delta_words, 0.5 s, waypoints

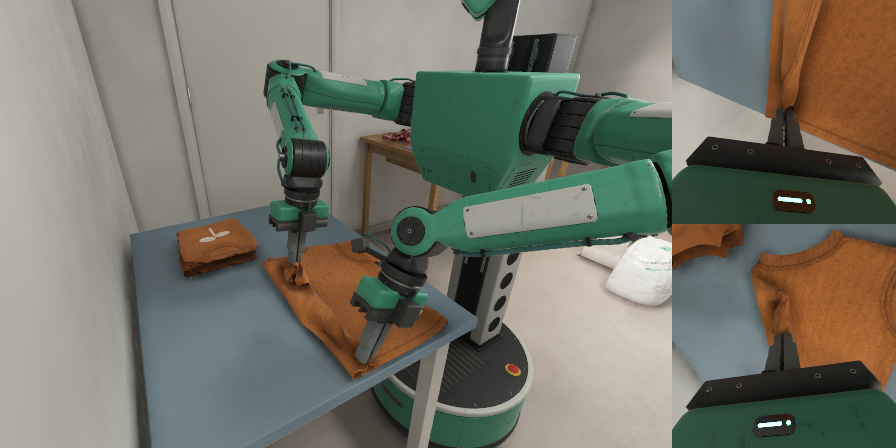R -85 369 592, -14 99 -8, 84 16 52, 3. L 49 409 374, -36 90 -23, 77 43 48, 3. Base. Camera 433, 0 44 90, 100 0 0

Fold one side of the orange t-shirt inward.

R right 18 up 2 away 13 tipnear 3 cw 5 tipleft 3 open 1 L right 0 open 1 B500500500
